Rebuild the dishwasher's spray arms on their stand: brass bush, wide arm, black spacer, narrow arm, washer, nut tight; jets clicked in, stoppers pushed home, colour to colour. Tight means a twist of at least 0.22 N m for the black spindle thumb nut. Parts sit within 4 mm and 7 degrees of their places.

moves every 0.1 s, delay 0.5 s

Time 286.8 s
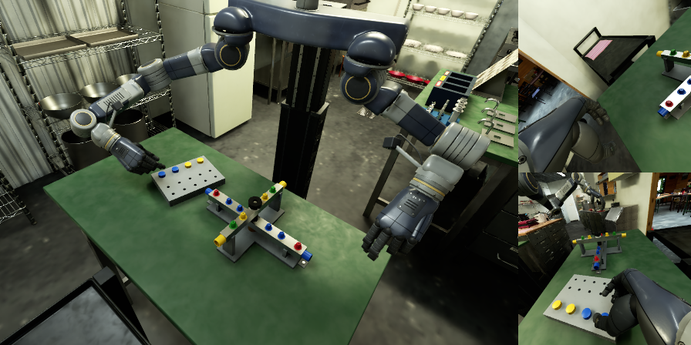C540 R427645429558570543560500420021t515522624i515571625m506544575r490540567l479539560e416597492 L571615335499600500575500566037t515479625i523428625m506427625r490460566l479461560e638598402

hold
hold
R500507501e499500496
R500515501e501503494
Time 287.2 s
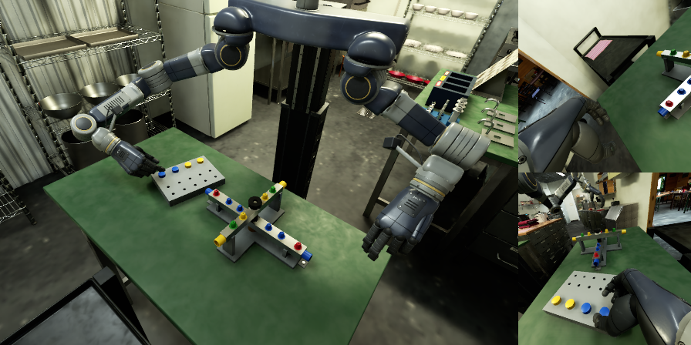C540 R427648429557569543560500420021t515522624i515571625m506544575r490540567l479539560e416598492 L571615335499600500575500566037t515479625i523428625m506427625r490460566l479461560e638598402

R500517501e502505494
R500515501
R501510500
R501506500
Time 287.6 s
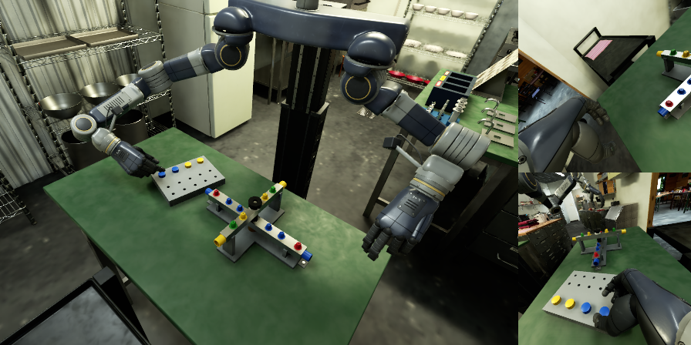C540 R427648429557570543560500420021t515522624i515571625m506544575r490540567l479539560e416598491 L571615335499600500575500566037t515479625i523428625m506427625r490460566l479461560e638598402

R501503501
hold
R500500501
hold
